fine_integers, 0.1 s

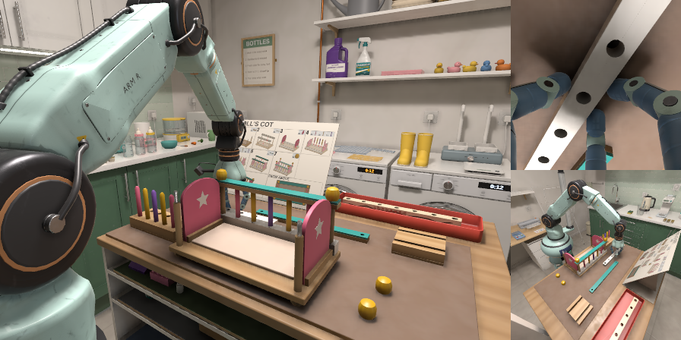R 553 187 32, 0 0 -100, 100 0 0, 33, tips 0 -33 147, 17 10 147, -18 10 147. Base. Camera -90 -329 354, 81 54 -24, 55 -84 -1
55294,18659,3190,-22204,-22162,-26,3279,0,-3302,14691,1738,974,14699,-1753,1012,14703,0,0,0

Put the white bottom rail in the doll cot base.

55292,18659,3190,-22204,-22162,-25,2641,0,-3330,14605,1238,674,14699,-1253,712,14703,3,2,0
